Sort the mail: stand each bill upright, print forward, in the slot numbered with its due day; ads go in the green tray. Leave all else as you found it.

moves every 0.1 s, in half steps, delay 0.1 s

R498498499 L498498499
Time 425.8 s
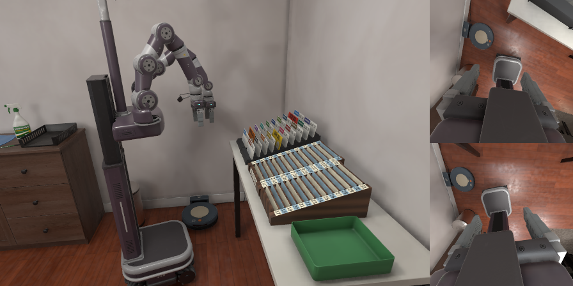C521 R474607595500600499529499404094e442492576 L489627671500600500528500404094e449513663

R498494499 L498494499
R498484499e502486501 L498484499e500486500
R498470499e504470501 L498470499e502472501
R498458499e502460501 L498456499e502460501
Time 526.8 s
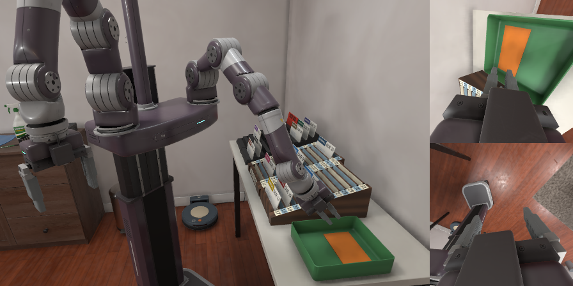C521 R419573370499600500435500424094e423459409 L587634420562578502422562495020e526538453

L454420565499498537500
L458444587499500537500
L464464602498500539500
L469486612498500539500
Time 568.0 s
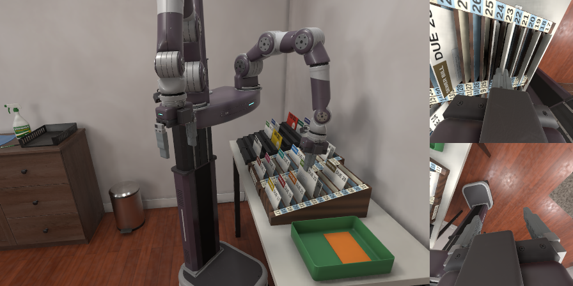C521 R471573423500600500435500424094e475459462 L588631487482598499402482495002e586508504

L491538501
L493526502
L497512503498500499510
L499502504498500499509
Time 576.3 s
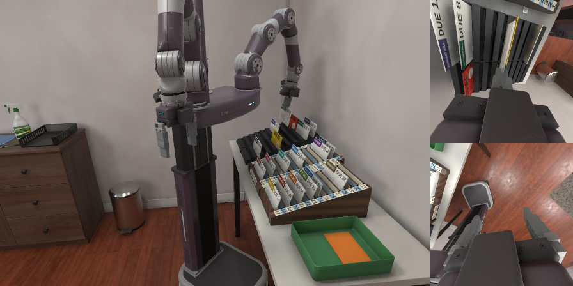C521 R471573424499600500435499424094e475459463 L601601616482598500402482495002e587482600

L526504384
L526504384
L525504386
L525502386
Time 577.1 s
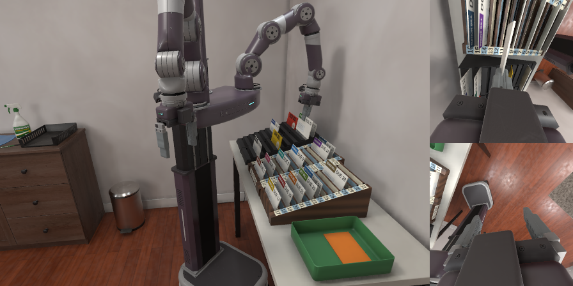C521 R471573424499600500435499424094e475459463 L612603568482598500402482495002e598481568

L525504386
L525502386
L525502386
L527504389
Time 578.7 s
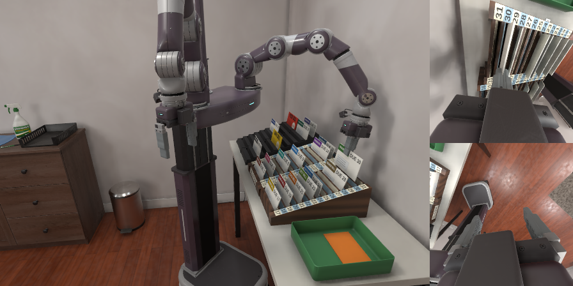C521 R471573423500600500435500424094e475459463 L629616489482598500402482495002e601508517

L499500502
hold
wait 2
L499498504
hold
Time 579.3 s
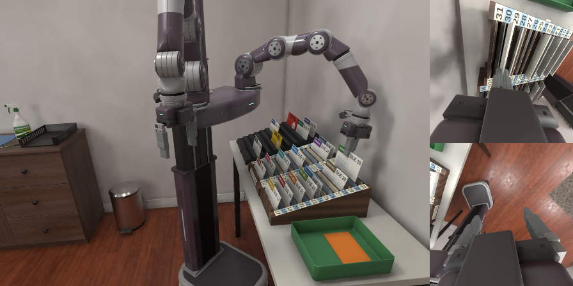C521 R471573423499600500435500424094e475459463 L629616489482598499402482495002e601509517

L499498504
hold
hold
L499508504498500499500
L497520503
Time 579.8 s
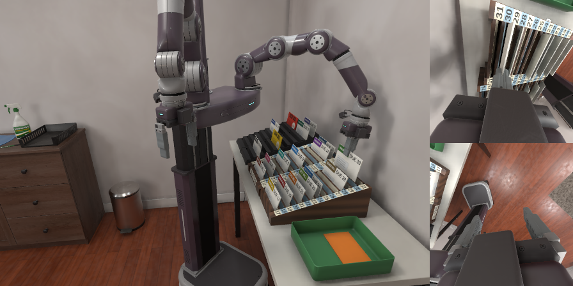C521 R471573423500600500435500424094e475459463 L629616490482598499402482495002e601508517

L493534502
L491542501
L491544503
L493536502
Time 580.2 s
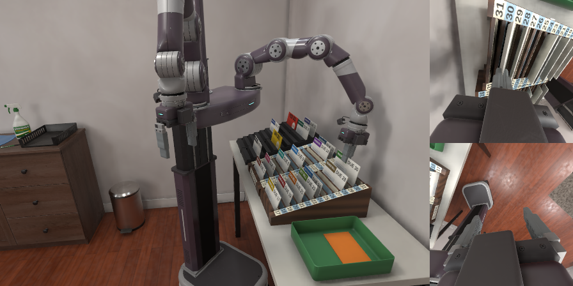C521 R471573423500600500435500424094e475459463 L628624490482598499402482495002e602513517

L493524502
L496512501498500499510
L497504501500500500509
hold
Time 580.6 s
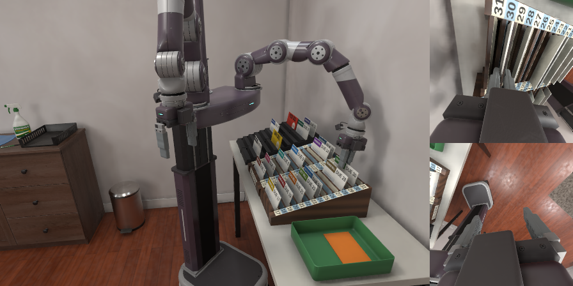C521 R471573423500600500435500424094e475459463 L627629490482598498402482495012e602518516

hold
L499496502
L501486503
L505472504
L508454509
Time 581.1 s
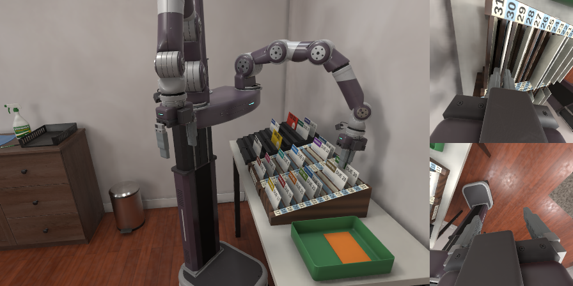C521 R471573423499600500435500424094e475459463 L627628490482598499402482495011e602517516

L508444521500500500509
L510450549
L510462581
L509476599
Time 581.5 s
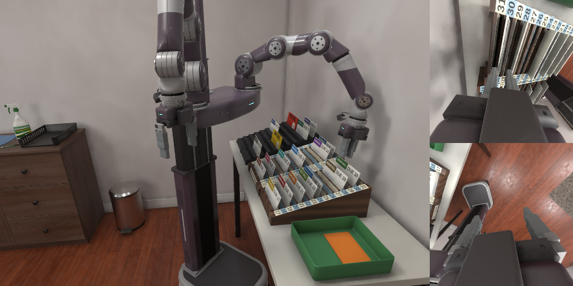C521 R471573423500600500435500424094e475459463 L629619495482598498402482495020e602508520

L506486602
L505492592
L503492576
L500496552
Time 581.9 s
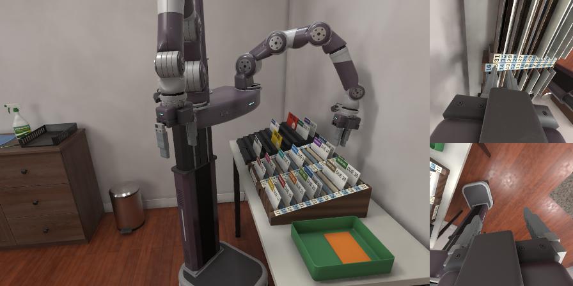C521 R471573424500600500435500424094e475459463 L631615515482598498402482495020e605501532

L500498534502500501500
hold
L498498506
hold
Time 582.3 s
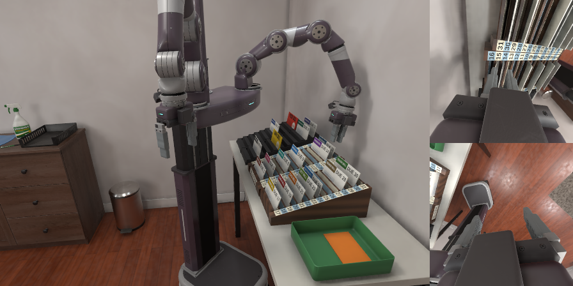C521 R471573423499600500435500424094e475459463 L631614522482598498402482495020e606500537

hold
hold
B493505500
B482514500
B471524500
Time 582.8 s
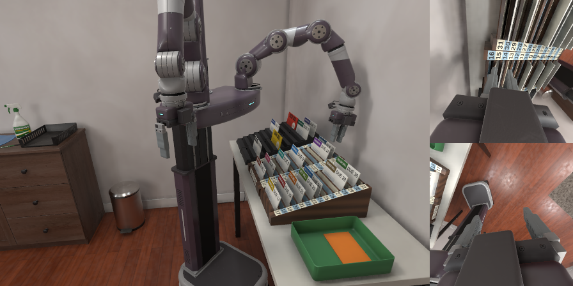C521 R471573424499600500435500424094e475459464 L631614523482598499402482495020e606500538

B462531500
B456535499
B456536499
B460533500
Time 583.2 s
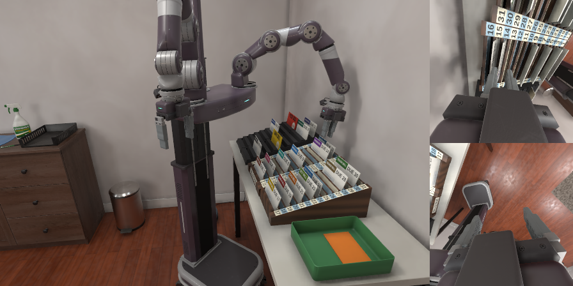C521 R467573444500600500435500424094e471459484 L627614543482598499402482495020e602499557

B468526500
B479517500
hold
hold
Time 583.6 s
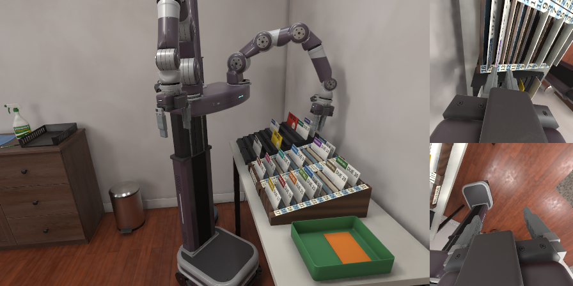C521 R463572463500600499435499424094e468459500 L624614562482598498402482495020e599500574

hold
hold
hold
hold
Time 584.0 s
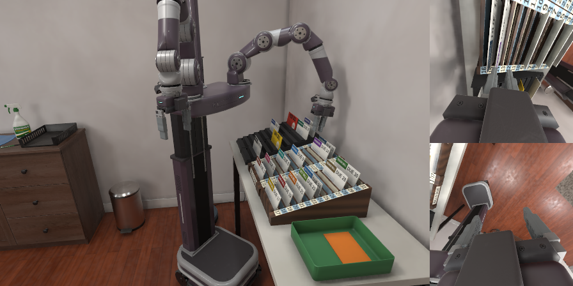C521 R464574460499600500435500424094e468459501 L625615559482598499402482495020e599500574

hold
hold
hold
hold
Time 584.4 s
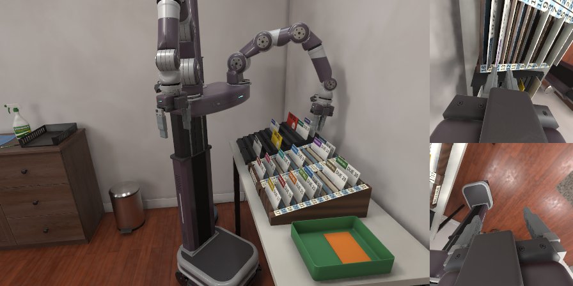C521 R464573462500600500435499424094e468459501 L624614561482598499402482495020e599500575

hold
L498498514
L499496529
L500496552
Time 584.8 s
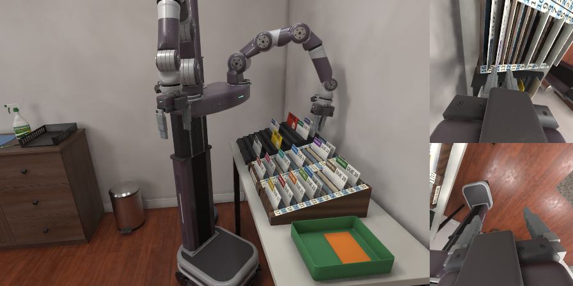C521 R464573461499600500435500424094e468459501 L624614561482598499402482495020e599499575

L502496574
L505496592
L504496602
L505496604
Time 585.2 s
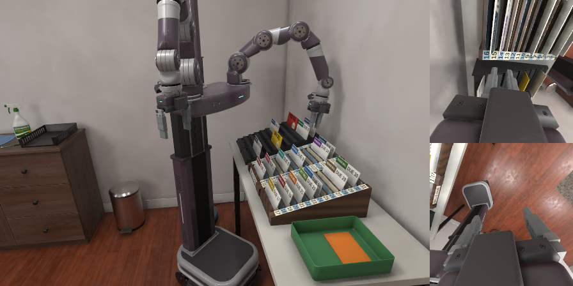C521 R464573462500600500435500424094e468459501 L625614575482598498402482495020e601498584

L505496604
L503498604
L502500601
L500506586
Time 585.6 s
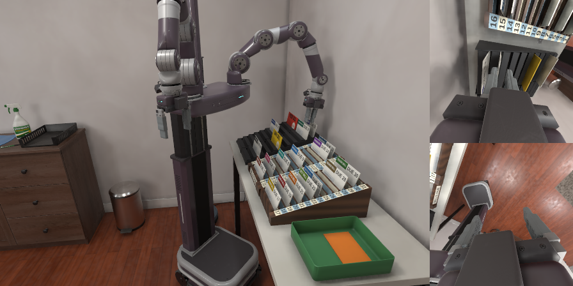C521 R464573462500600500435500424094e468459501 L627613597482598498402482495020e602497599

L501510570
L500512546
L497512524
hold
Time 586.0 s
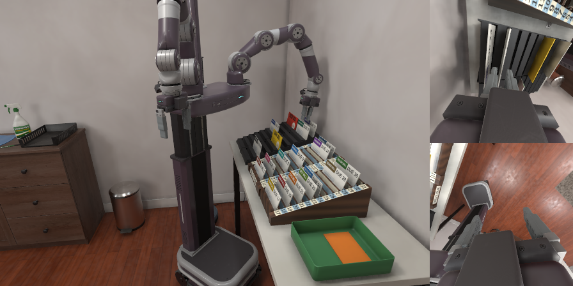C521 R464573462500600500435500424094e468459501 L627616612482598498402482495020e602499609

L497500501
hold
hold
L496514501
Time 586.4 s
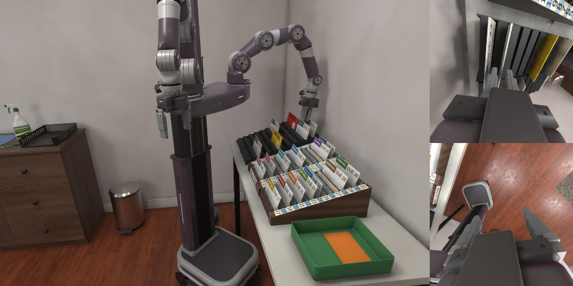C521 R464573462499600500435500424094e468459501 L627617614482598499402482495020e603500610

L491528501
L489534501
L490532499
L492522500
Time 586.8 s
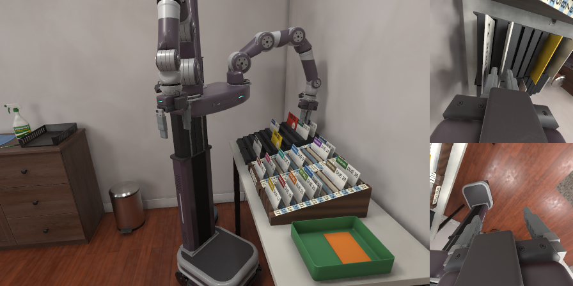C521 R464573462499600500435500424094e468459501 L626622614481598499402481495020e604504610

L494510500
hold
hold
L498498499500500500480
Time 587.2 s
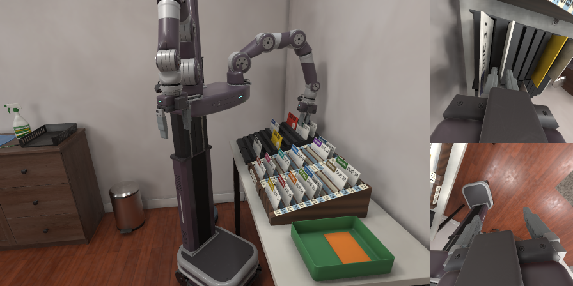C521 R464573462499600500435500424094e468459501 L625625614482598499402482495020e605506610

hold
hold
hold
L499496502
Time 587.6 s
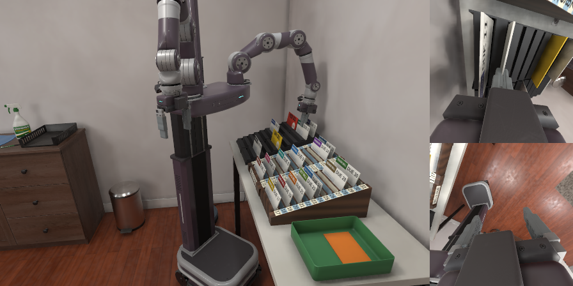C521 R464573462499600500435500424094e468459501 L625625613481598499402481495002e605506610

L502486501
L504470501
L506450500
L508436496
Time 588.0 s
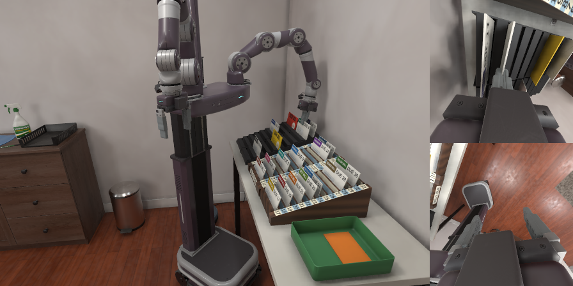C521 R464573462499600500435499424094e468459501 L626621614481598499402481495002e604504610

L498438479
L484452457
L467468431
L457480411
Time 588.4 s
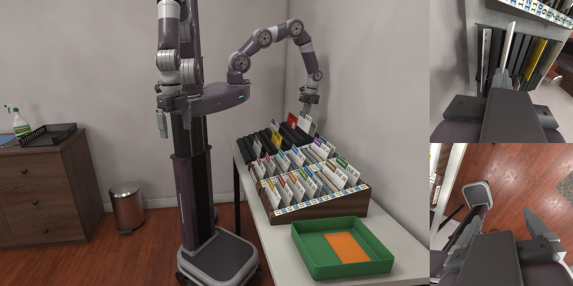C521 R464573462499600500435499424094e468459501 L624610607482598499402482495002e600494606

L453488403
L451494403
L449498402
L448500404
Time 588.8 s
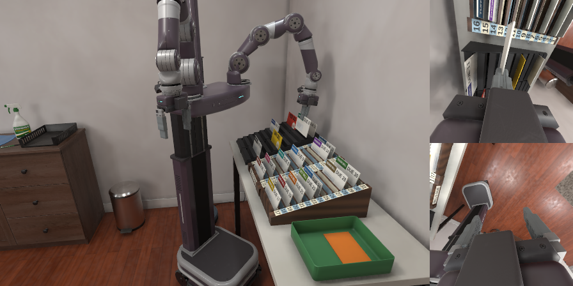C521 R464573462499600500435499424094e468459501 L615608587482598500402482495002e596488593

L450500405
L448502404
L450508405
L451518409
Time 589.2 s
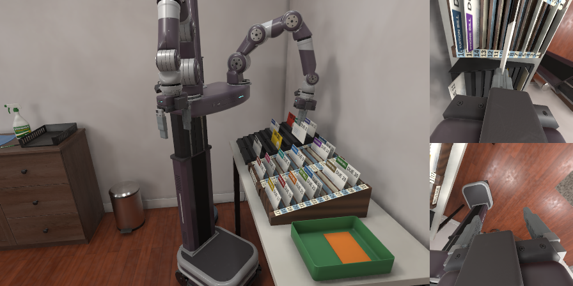C521 R464573462499600500435499424094e468459501 L604608566482598500402482495002e591487578

L451536417
L453550429
L464560449498500499500
L475560471
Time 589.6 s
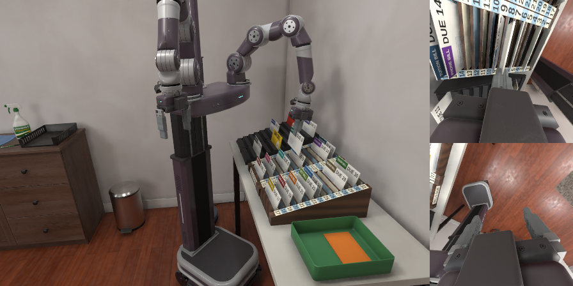C521 R464573461499600500435500424094e468459501 L594616549482598500402482495002e587493563

L485548489
L490530497
L496514501
hold
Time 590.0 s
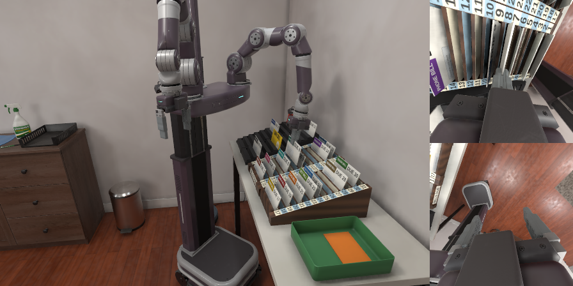C521 R464573461499600500435500424094e468459501 L591626546482598499402482495002e588501558

hold
hold
L499508504
L497520503
L493534502
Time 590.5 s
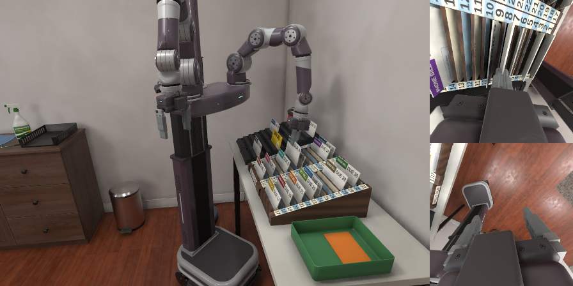C521 R464573461500600500435500424094e468459501 L591626546482598499402482495002e588502558

L491542503
L491542501
L491538501
L493526502
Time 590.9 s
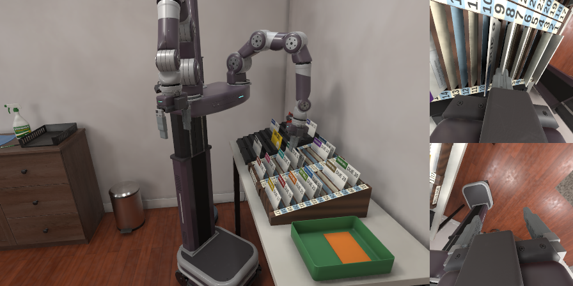C521 R464573461500600500435500424094e468459501 L590635546482598499402482495002e589510556

L497512503501500498510
L499502502501500498509
hold
L499498502
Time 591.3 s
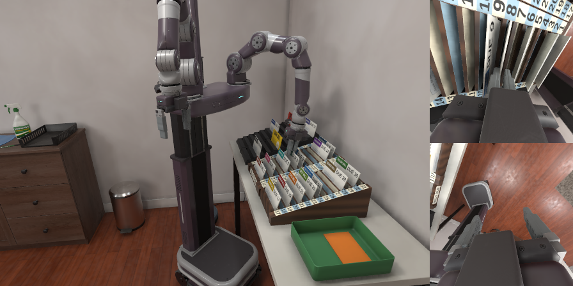C521 R464573461500600500435500424094e468459501 L589639546482598499402482495011e589514555

L499496502
L501486503
L505472504
L506456514
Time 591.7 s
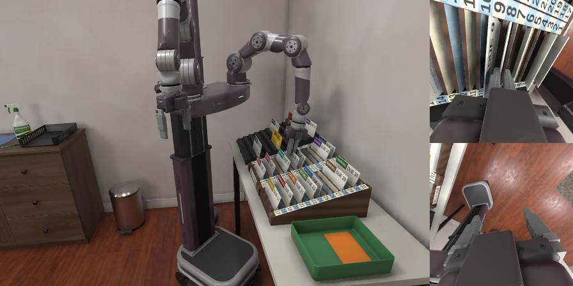C521 R464573461499600500435500424094e468459501 L590637546482598499402482495011e589513555

L508446528497500501509
Re499500502 L508454561e517454545
L509468593
L507480611502500501500
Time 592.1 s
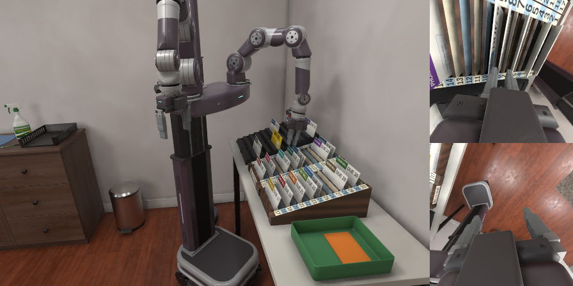C521 R463573461500600500435500424094e468459501 L592627555482598498402482496020e590503562

L503488616
L501494616
L501494618
L501496616
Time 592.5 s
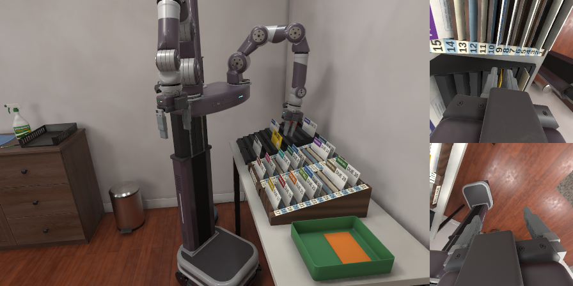C521 R464573462500600500435500424094e468459501 L593625579482598498402482495020e596499580

L499496615
L499498615
L502498614
L503496612
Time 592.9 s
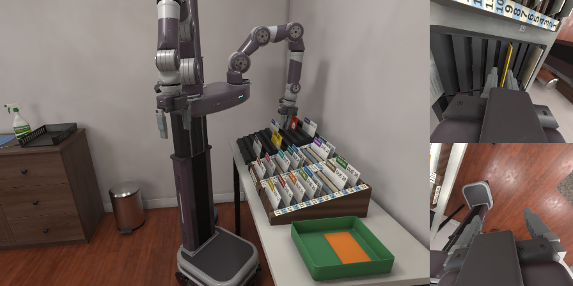C521 R464573462500600500435500424094e468459501 L594624604482598498402482495020e599498602

L504494614502500501500
L506494615
L506496615
L505498617
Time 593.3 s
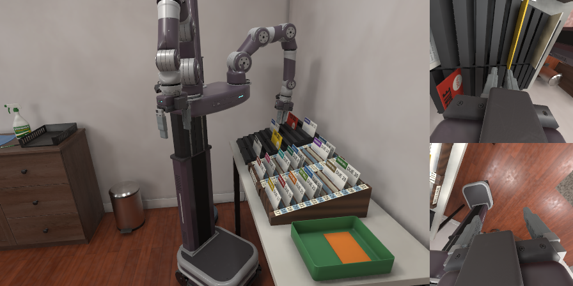C521 R464573462500600500435500424094e468459501 L595623628482598498402482495020e595498623

L506500615
L504504602
L500508586
L498512558
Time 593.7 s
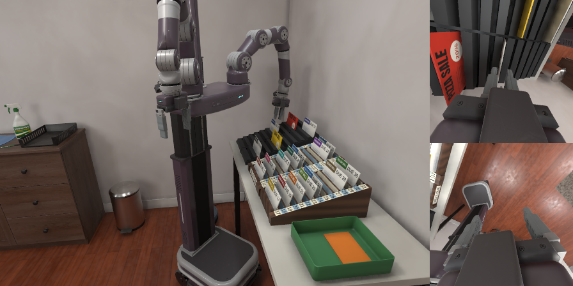C521 R464573462500600500435500424094e468459501 L596623651482598498402482495020e590500639

L499514531
L500510513
hold
hold
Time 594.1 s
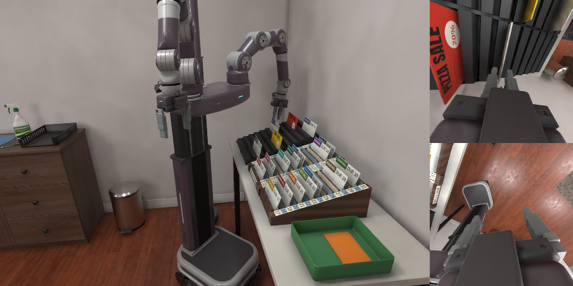C521 R464573462500600500435500424094e468459501 L596626657482598499402481495020e588504644

hold
hold
L498498499
L496506499
L492520498
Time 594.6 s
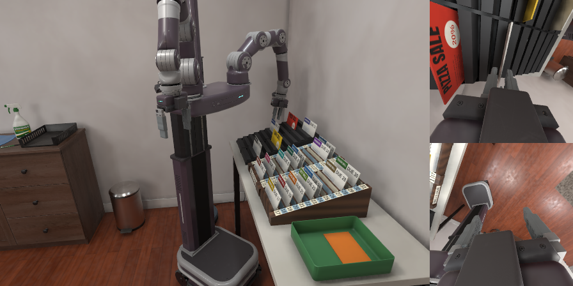C521 R464573462499600500435499424094e468459501 L596626657482598499402482495020e588504644

L490532497
L490536497
L492530498
L496516499
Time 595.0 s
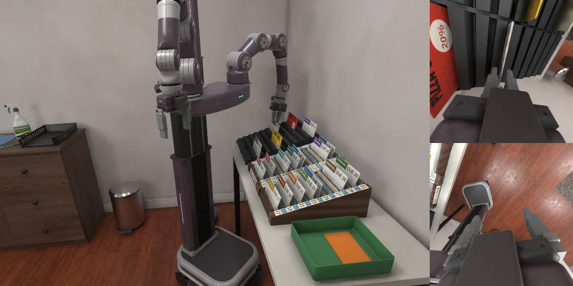C521 R464573462500600500435500424094e468459501 L594633657481598499402481495020e589509645

L498506499
hold
hold
L498496499500500500480
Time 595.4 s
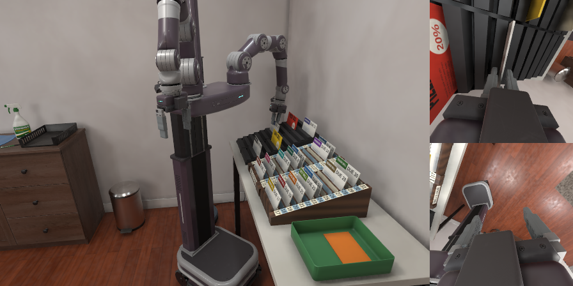C521 R464573462499600500435500424094e468459501 L594635657481598499402481495020e589511645

hold
hold
hold
hold
L501486498
